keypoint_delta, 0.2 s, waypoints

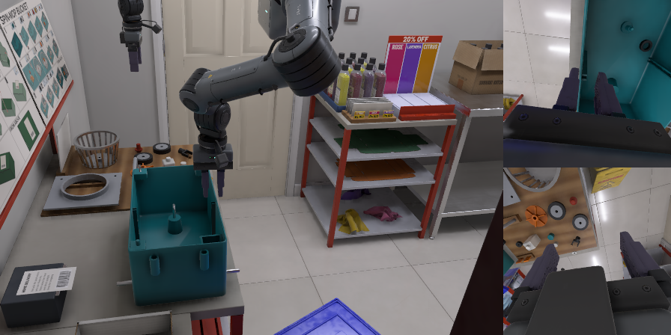R -407 452 1592, 0 100 0, -12 0 99, 94. L -76 588 949, 0 100 0, -99 0 -13, 26. Base. Camera 795, 2 48 88, 100 -4 0

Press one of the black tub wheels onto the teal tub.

R500500500 L501499499499501503499501502 B479510406
